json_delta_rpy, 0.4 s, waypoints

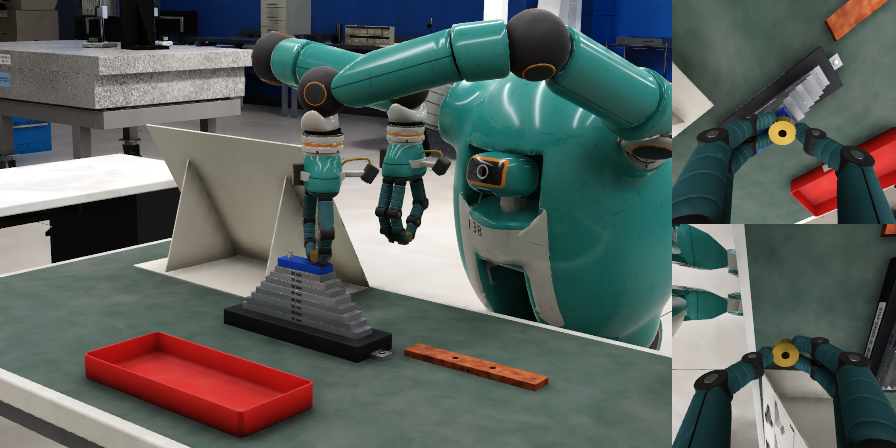R 317 -46 128, -1 0 -100, 97 23 -1, 18, tips 0 -18 145, 12 17 146, -12 17 146. L 528 2 134, 0 -1 -100, 49 87 0, 17, tips 0 17 144, 12 -15 145, -12 -17 145. Base. Camera 1454 1155 499, -62 -75 -21, -77 64 1

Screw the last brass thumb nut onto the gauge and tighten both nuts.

{"right": {"position": {"x": -0.1, "y": -0.3, "z": -0.1}, "grip": 0.02, "thumb": {"thumb_x": 0.0, "thumb_y": 8.0, "thumb_z": -3.0}, "index": {"index_x": 0.0, "index_y": -7.7, "index_z": -2.7}, "middle": {"middle_x": 0.0, "middle_y": -6.7, "middle_z": -2.0}}, "left": {"position": {"x": 1.4, "y": -2.2, "z": 1.1}, "rotation": {"roll": 0.5, "pitch": 0.0, "yaw": -56.0}, "grip": 0.02, "thumb": {"thumb_x": 0.0, "thumb_y": -22.3, "thumb_z": -9.8}, "index": {"index_x": 0.0, "index_y": 13.9, "index_z": -5.7}, "middle": {"middle_x": 0.0, "middle_y": 17.0, "middle_z": -7.2}}, "base": {"forward": -0.1, "left": -0.1, "turn_left": 0.0}}
